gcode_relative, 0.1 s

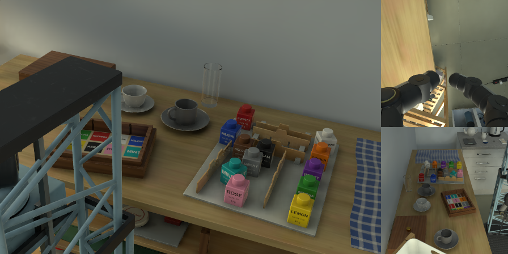R 596 -226 290, 0 0 -100, 0 100 0, 12, tips 0 -19 176, 30 123 158, 0 16 178, -30 124 157. Base. Camera -563 456 849, 36 -77 -53, -88 -46 7

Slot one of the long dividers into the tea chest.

G91 G1 X0.0 Y0.0 Z0.0 A0.0 B0.0 C0.0 S12.3
M100 (base) -0.1 0.0 -1.7
